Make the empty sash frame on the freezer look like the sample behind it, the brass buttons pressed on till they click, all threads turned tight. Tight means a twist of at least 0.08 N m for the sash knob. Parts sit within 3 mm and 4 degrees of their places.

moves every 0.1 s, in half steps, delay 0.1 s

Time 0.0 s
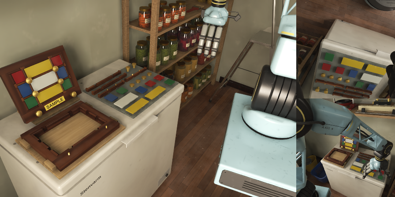C536 R577620528500600500463500407152t500408676i530590678m500590678r470590678e609482441

hold
R502500499 B501500500
R506500498 B503500500
R512500496 B506500500
R517500492 B509500500
R520500490 B512500500
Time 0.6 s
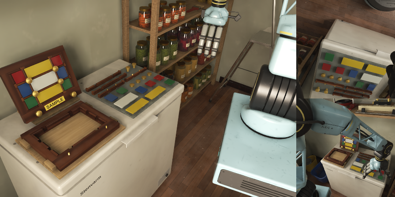C536 R577620528500600500463500407152t500408676i530590678m500590678r470590678e608481441

R524500489 B514500500
R527500490 B515500500
R529500488 B515500500
R529498488 B515500500
R527498490 B515500500
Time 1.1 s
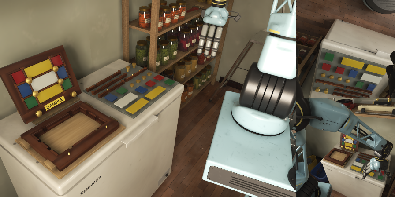C536 R577620528500600500463500407152t500408676i530590678m500590678r470590678e601480440

R524500489 B514500500
R521502492 B512500500
R517500492 B509500500
R512498496 B506500500
hold
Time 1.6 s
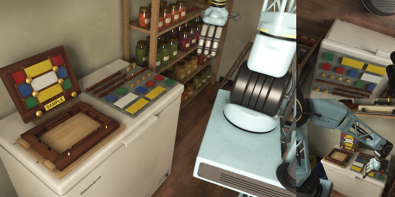C536 R577620528500600500463500407152t500408676i530590678m500590678r470590678e596479439

R502500499
R502500499
hold
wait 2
Ri500504498r500504498
Ri500515493r500515493
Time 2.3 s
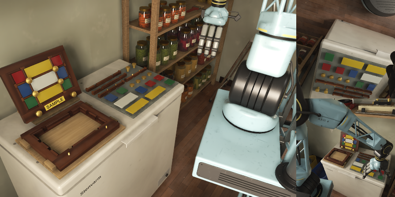C536 R577620528500600500463500407152t500408676i530591678m500590678r470591678e596479439

Ri500524487r500524487
Ri500527483r500527483
Ri500521485r500521485
hold
hold
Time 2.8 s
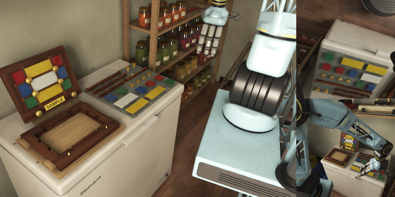C536 R577620528500600500463500407152t500407676i530625657m500590678r470625657e596479439

hold
Rt500501500m500497499
Rt500498498m500493501
Rt500505501m500473507
Rt500507501m500473506
Rt500509502m500473504
Rt500509502m500473502
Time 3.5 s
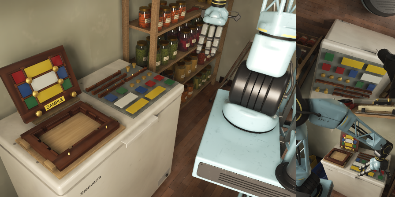C536 R577620528500600500463500407119t500415677i530625657m500558684r470625657e596479439

Rt500510502m500477500
Rt500510501m500482498
Rt500510500m500489497
Rt500512500m500491497
Rt500514499m500492496
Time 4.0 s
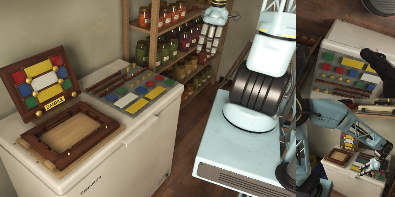C536 R577620528500600500463500407083t500428679i530625657m500534682r470625657e596479439

Rt500516498m500492496
Rt500515497
R495506506t500500498m500514494
R483516518t500499499m500512489e496508528
R466532538500502500500t500501499m500507485e496518555
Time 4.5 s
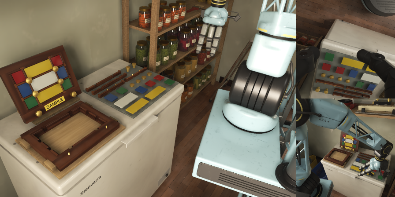C536 R575622530500600500462500407072t500441676i530625657m500536671r470625657e596480441

R446546555500506500500t500507500m500497487
R432556569500512500500t500510499m500493492
R420558577500518500500t500511495m500491497
R413560581502522499500t500512489m500497499
R411558582503526500500t500512485m500497500
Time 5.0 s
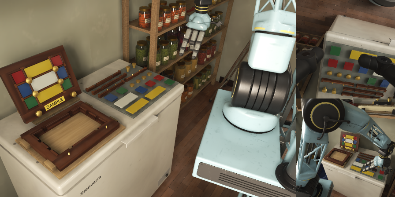C536 R557636549501600499450500413048t500457669i530625657m500528660r470625657e594490466

R411556582503526500500t500511487m500498500
R411554582501526502500t500510492
R410554583501526502500t500508497
R408554584503526500500t500505500
R407552583503526500500t500500502i500498501m500489495r500498501
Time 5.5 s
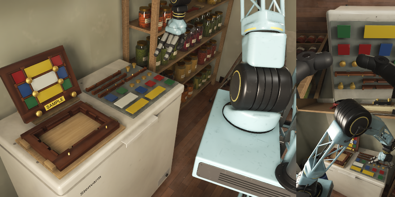C536 R534650569500600499432500427033t500470658i530625657m500526660r470625657e581507490

R407552583503526500500t500502500i500500499m500499500r500500499
R408552581503528500500i500501499m500502501r500501499
R408552581503526500500
R408552581503526500500
R408554581503526500500
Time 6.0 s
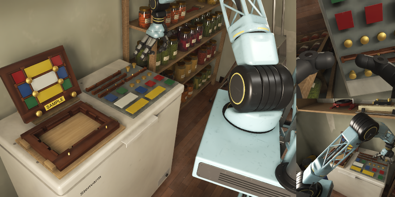C536 R513662588501600499418500443031t500471658i530625656m500526660r470625656e563528506

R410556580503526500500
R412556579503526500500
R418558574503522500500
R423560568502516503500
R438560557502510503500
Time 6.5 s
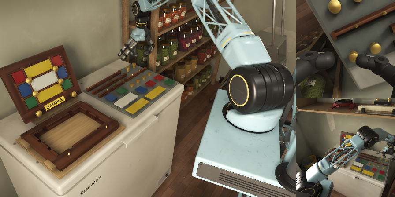C536 R492676606501600499408500460032t500471658i530625657m500526660r470625657e545557517

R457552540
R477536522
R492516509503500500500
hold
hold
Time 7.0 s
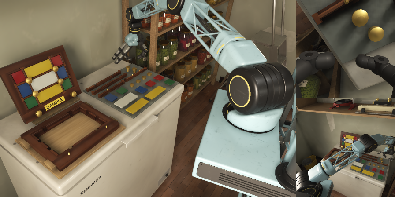C536 R486684612500600500407500462032t500471658i530625657m500526660r470625657e539571519

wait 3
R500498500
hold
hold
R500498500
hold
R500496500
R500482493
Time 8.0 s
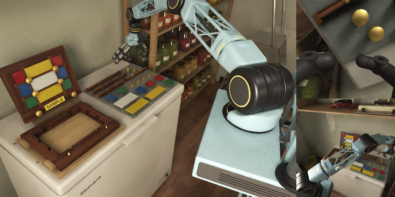C536 R486684612500600500407500462032t500471658i530625657m500526660r470625657e540570519

R500466480
R501468452
R501486422500498500500
R502512423
R500532447
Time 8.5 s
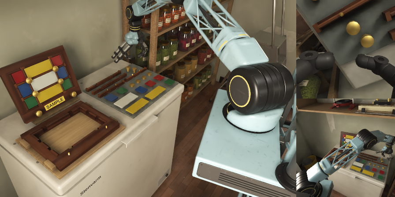C536 R486679601500600500408500462032t500471658i530625657m500526660r470625657e541554515

R502534476
R500520493
hold
hold
hold
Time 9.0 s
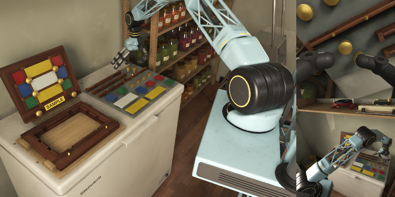C536 R486684596500600500408500461032t500471658i530625657m500526660r470625657e541554515

hold
R502510499
R499522498
R500534500
R500534500
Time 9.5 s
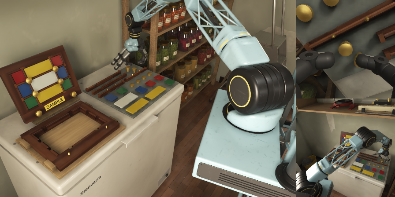C536 R486687596500600500408500461032t500471658i530625657m500526660r470625657e541557515

R502528499
R500522500
hold
hold
hold
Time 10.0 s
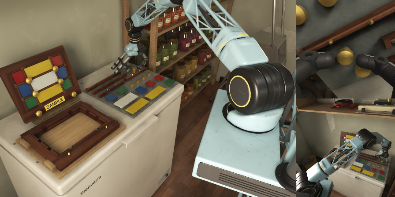C536 R486693596500600500408500461032t500471658i530625657m500526660r470625657e540560516

hold
hold
Rt500504500m500496500
R500500500t500505500m500495500
R500500500500500503500m500495500
Rt500504500m500495500
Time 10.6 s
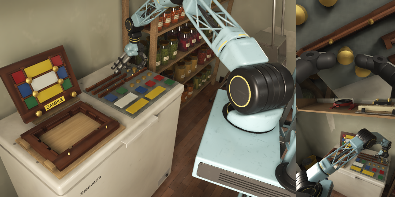C536 R486693596499600500408499461023t500475658i530625657m500522660r470625657e540560516

R502500499m500495500
Rt500498500m500499500
R499500498498500501500t500501498i500497502m500495497r500497502
R500498500i500495505r500495505
R500496500t500504499i500493506m500495498r500493506
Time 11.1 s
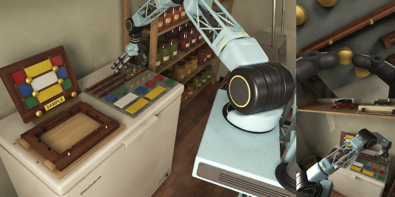C536 R486693596498600499408498462021t500475658i530623658m500519660r470623658e541560517

R500492500i500493505r500493505
R500488500i500495504m500495498r500495504
R499484498t500505498i500494504m500493497r500494504
R496472488i500494505m500492497r500494505
R491462472500498500500t500506497i500493505m500491496r500493505
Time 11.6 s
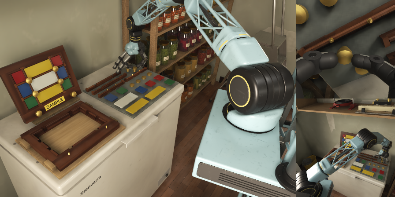C536 R486689596498600499408498462020t500476658i530613666m500519660r470613666e542557516

R481454442500490500500
R471456412500480500500t500507496m500489495
R462464386500466500500i500497502r500497502
R461470374500452500500t500508496i500496502m500488494r500496502
R460478370499438498500
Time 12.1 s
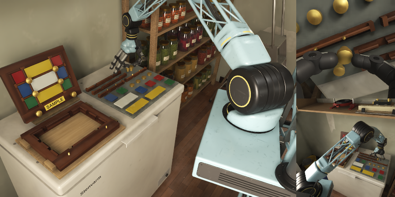C536 R480681576498600500416498446020t500476658i530607670m500519661r470607670e541539507

R457480370497432500500t500509496i500496502m500486493r500496502
R456484368497430500500i500494503m500485493r500494503
R457486370500430500500t500510495i500493504r500493504
R459488368500428500500
R457490367499428498500i500495502r500495502
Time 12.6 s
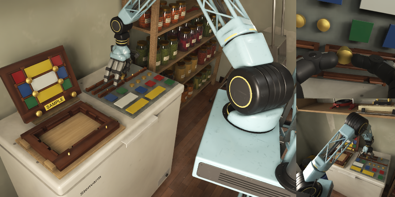C536 R469676544499600499461499408020t500476658i530599674m500519661r470599674e539526497

R459490368499430498500
R457492370498430501500
R457492370498430501500
R459494368500430500500
R456496368500430500500
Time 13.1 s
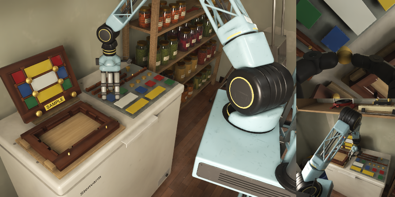C536 R458674507500600499528499404020t500476658i530595676m500519661r470595676e533520489

R456496368500430500500
R459496368497430500500
R459498368497430500500
R457498367498430501500
R457500367501430502500
